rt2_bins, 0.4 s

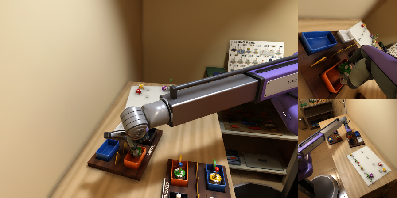R 709 361 63, -9 -2 -100, 30 -96 0, 12, tips 15 24 121, 15 70 123, 7 33 71, -8 29 64, -17 31 57. Base. Camera 522 957 599, 20 -87 -46, -97 -23 1

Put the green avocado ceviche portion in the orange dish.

0 128 129 116 128 128 133 255 128 128 128 128 128 128 128 128 128 128 128 128 128 128 128 128 128 128
